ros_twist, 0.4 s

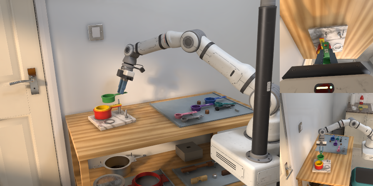R 643 449 152, -6 38 -92, -99 -13 1, 19. Base. Camera -833 854 571, 91 -32 -27, -34 -94 -6

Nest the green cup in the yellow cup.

twist: {linear: {x: 0.028, y: 0.077, z: -0.058}, angular: {x: 0.01, y: 0.00, z: 0.02}}
gripper: {position: 0.011}
cmd_vel: {linear: {x: 0.000, y: 0.000}, angular: {z: 0.000}}
